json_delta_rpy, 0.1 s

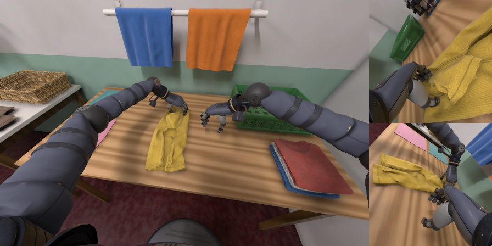R 517 -57 104, 0 3 -100, 43 90 3, 52, tips 15 14 124, 21 80 125, 4 81 125, -13 81 122, -28 83 109. L 691 130 19, 21 -3 -98, -1 100 -3, 59, tips 14 -9 124, 21 -84 126, 4 -81 126, -12 -82 122, -28 -86 110. Base. Head 8 45. Camera 131 11 500, 70 10 -71, 14 -99 0

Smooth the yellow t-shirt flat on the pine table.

{"left": {"grip": 1.00, "thumb": {"thumb_x": 0.6, "thumb_y": 9.2, "thumb_z": -2.8}, "index": {"index_x": 0.0, "index_y": -7.0, "index_z": -1.4}, "middle": {"middle_x": 0.0, "middle_y": -6.7, "middle_z": -0.4}, "ring": {"ring_x": 0.0, "ring_y": -4.8, "ring_z": 0.1}, "little": {"little_x": 0.1, "little_y": -4.5, "little_z": -1.7}}}
